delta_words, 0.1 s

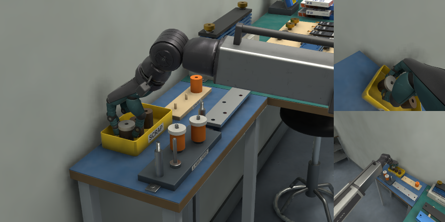R -110 539 969, 0 100 0, -88 0 47, 27, tips 15 25 122, 23 68 123, 6 67 122, -8 29 65, -17 31 57. Base. Camera 575, -2 45 89, 100 4 0

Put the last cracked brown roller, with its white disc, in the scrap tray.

R right 1 tipaway 0 open 1t500499500i500501500m500501500r500501500l501500500
